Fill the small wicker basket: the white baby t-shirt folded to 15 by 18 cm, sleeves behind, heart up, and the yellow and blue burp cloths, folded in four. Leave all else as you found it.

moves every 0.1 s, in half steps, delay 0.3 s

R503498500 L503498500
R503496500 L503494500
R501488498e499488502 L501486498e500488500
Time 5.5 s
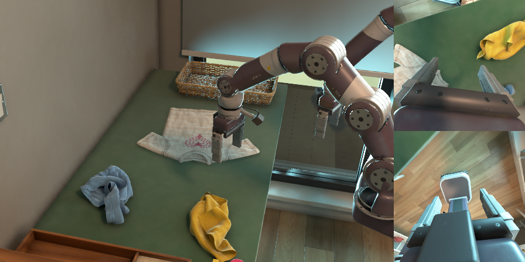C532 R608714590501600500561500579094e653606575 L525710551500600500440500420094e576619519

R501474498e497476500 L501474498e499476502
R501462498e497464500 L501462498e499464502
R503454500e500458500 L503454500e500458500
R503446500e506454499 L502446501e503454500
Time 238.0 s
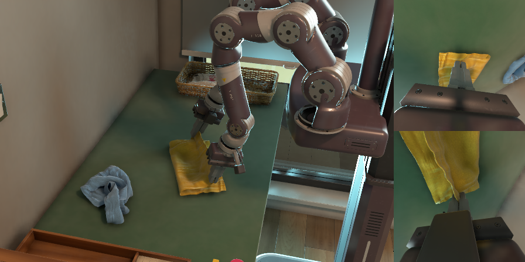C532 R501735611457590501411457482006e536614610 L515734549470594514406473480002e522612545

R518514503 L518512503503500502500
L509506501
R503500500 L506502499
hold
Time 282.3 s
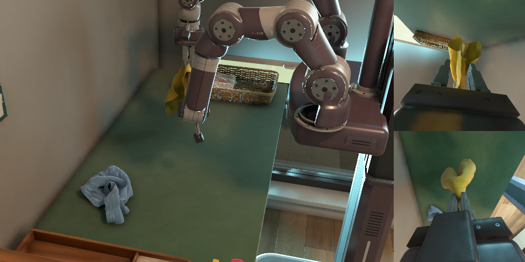C532 R494677629500600500600500508010e551579619 L498698598499543590400500499039e520606537

L505516534507504500496
L504510528506504499500
L503506520
L502502511
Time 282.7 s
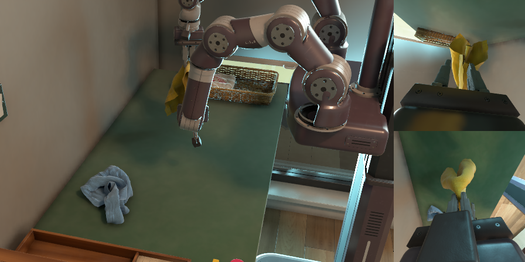C532 R494677629500600500600500508010e551579619 L499702604504537593400500504039e518616542

L503500502
hold
hold
hold
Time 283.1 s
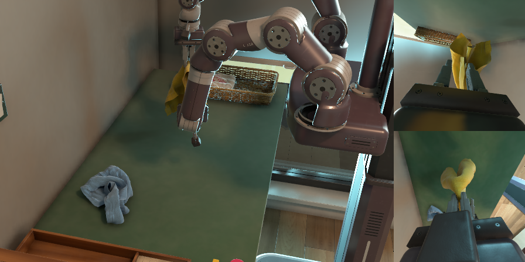C532 R494677629500600500600500508010e551579619 L500704609505534594400500506035e518620545

hold
L501498498
hold
L501500498
hold
L501498498
hold
L502498501
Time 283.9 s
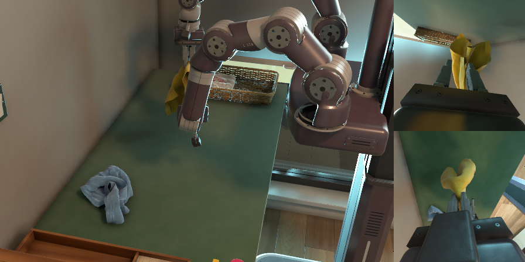C532 R494677629500600500600500508010e551579619 L500704609505535594400500506035e518620545

L503502507
L503504512
L504506518
L505506521
L505506521
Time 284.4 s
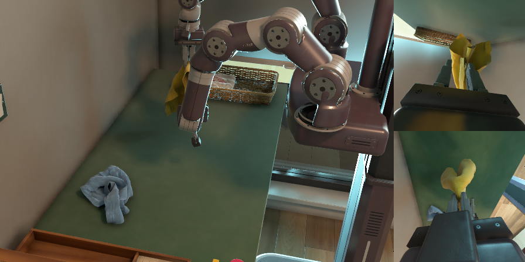C532 R494677629500600500600500508010e551579619 L500705610505535594400500506035e518620545

L504506518
L503506520
L503506520
L505506521
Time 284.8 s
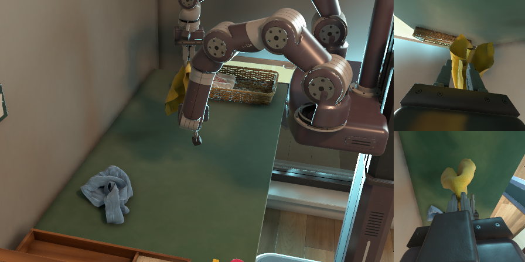C532 R494677629500600500600500508010e551579619 L500707615506535594400500506035e518622548

L504506518
L503504512
L503502507
hold
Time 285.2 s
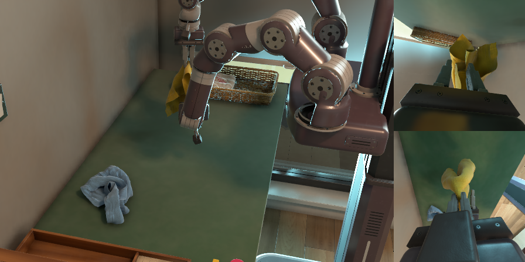C532 R494677629500600500600500508010e551579619 L501708619505534594400500506035e519624551

hold
hold
hold
hold
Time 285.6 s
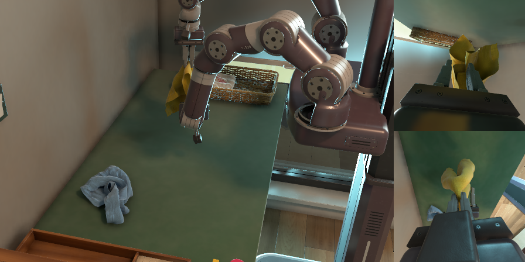C532 R494677630500600500600500508010e551579619 L501709621505534594400500506035e520625553

hold
L503498500502500501488
L500498500
L498498499500500500488
L497498498
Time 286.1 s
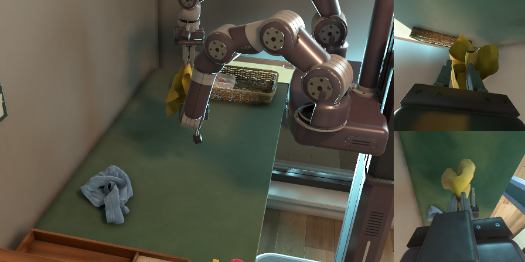C532 R494677629500600500600500508010e551579619 L501709621505534594400500506035e520625553

L498498499500500500494
L498498499500500500494
L498498499500500500495
hold
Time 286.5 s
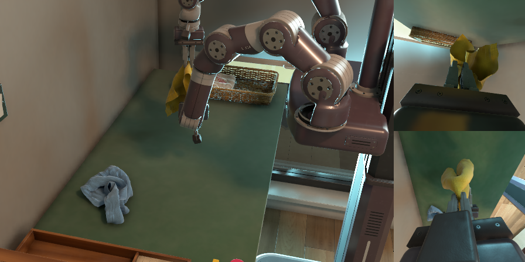C532 R494677629500600500600500508010e551579619 L500709621505534594400500506012e519625553

hold
hold
hold
hold
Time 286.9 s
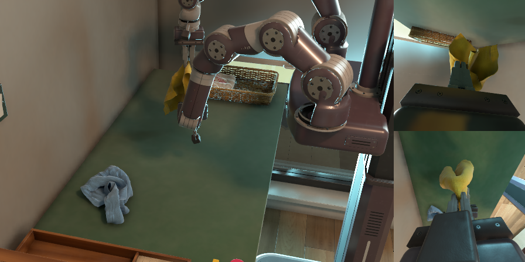C532 R494677629500600500600500508010e551579619 L500709621505534594400500506001e519626552

hold
hold
hold
hold
